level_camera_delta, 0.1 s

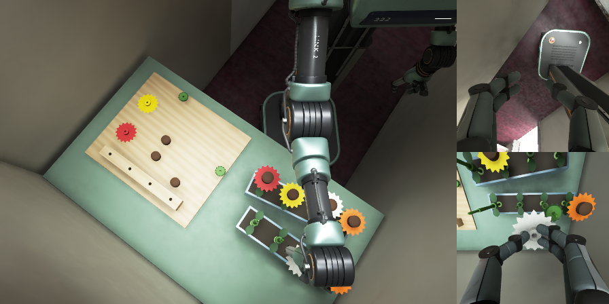R 189 866 -51, 1 100 -1, 84 -1 -54, 11, tips 0 -14 145, 12 14 146, -12 15 146. L 674 1156 554, 3 100 0, -100 3 -4, 39, tips 0 29 145, 12 -28 147, -12 -28 147. Base. Camera 1168, 1 97 25, 100 -1 0

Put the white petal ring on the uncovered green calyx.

R518501498500500500489t500509496i500492497m500494498 L500500500500500500501t500501501i500500500m500500500 B500500500
